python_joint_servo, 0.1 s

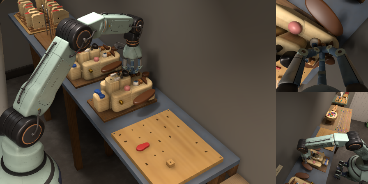R joints -27 33 68 -4 71 20, 524 266 113, 1 1 -100, 99 14 1, 0, tips 0 -6 145, 5 3 144, -5 3 144. Torso joints 275. Base. Camera -16 -933 957, 35 73 -59, 91 -42 2
arm.servo_j([-0.474, 0.582, 1.195, -0.065, 1.235, 0.353])
arm.gripper.move(0.000)
arm.move_thumb(0.000, -0.006, 0.145)
arm.move_index(0.005, 0.003, 0.144)
arm.move_middle(-0.005, 0.003, 0.144)
torso.move(0.275)
base.move(0.000, 0.000, 0.000)

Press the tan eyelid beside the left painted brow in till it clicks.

arm.servo_j([-0.473, 0.601, 1.194, -0.065, 1.228, 0.350])
arm.gripper.move(0.037)
arm.move_thumb(0.000, 0.019, 0.128)
arm.move_index(-0.025, -0.014, 0.118)
arm.move_middle(0.025, -0.015, 0.118)
